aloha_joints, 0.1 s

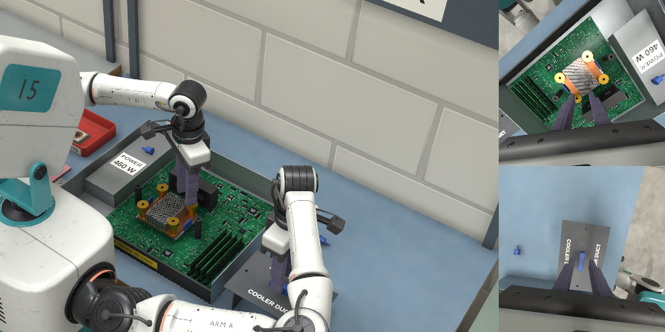R joints 134 71 -116 113 -72 100 -52, 378 -357 81, 0 0 -100, -100 -3 0, 35. L joints 102 1 -83 74 -81 100 -133, 456 -52 70, 1 -1 -100, 46 89 0, 34. Torso joints 215. Base. Camera -529 -819 1265, 64 40 -66, 58 -81 7
[1.775, 0.021, -1.450, 1.283, -1.412, 1.739, -2.329, 0.27, 2.346, 1.245, -2.031, 1.967, -1.250, 1.744, -0.905, 0.27, 0.215, 0.000, 0.000, 0.000]

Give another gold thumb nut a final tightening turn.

[1.799, 0.124, -1.480, 1.386, -1.372, 1.725, -1.997, 0.27, 2.346, 1.246, -2.031, 1.967, -1.250, 1.744, -0.905, 0.27, 0.215, 0.000, 0.000, 0.000]
